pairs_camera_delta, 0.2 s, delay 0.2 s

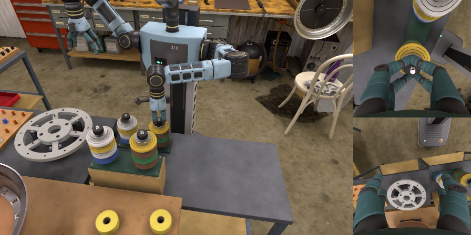R -403 -307 1000, 0 74 67, 96 20 -22, 112, tips 19 -66 131, 19 66 131, -19 66 131, -19 -66 131. L -76 12 978, 0 74 67, -16 -66 73, 0, tips 21 1 126, 19 -9 129, -19 -5 128, -19 9 129. Base. Camera 1610, 1 -74 -67

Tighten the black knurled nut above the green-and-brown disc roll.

R: position x=+0 y=+0 z=+0 | L: position x=-1 y=+0 z=-1 rotation rx=+0.0 ry=+6.5 rz=+5.8 thumb thumb_x=-3 thumb_y=-1 thumb_z=-1 index index_x=+0 index_y=+14 index_z=-7 middle middle_x=+0 middle_y=+10 middle_z=-6 ring ring_x=+0 ring_y=-15 ring_z=-7 | base forward=+0 left=+0 turn_left=+0.0
